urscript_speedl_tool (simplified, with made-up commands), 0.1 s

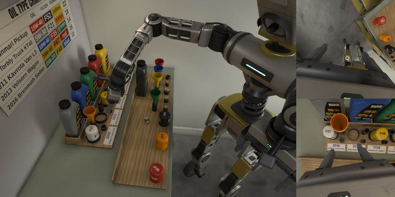R -184 641 627, -38 93 0, -14 -6 99, 69. L 277 457 232, 0 100 0, -50 0 86, 110. Base. Camera 812, 0 69 72, 100 0 0

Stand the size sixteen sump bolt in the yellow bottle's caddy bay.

right: speedl(in_tool([-0.262, -0.012, 0.020, 0.04, -0.87, -0.26]), a=5)
right: rq_move(94)
left: speedl(in_tool([0.000, 0.000, 0.000, 0.00, 0.00, 0.00]), a=5)
left: rq_move(0)
set_base([0.000, 0.000, 0.00])
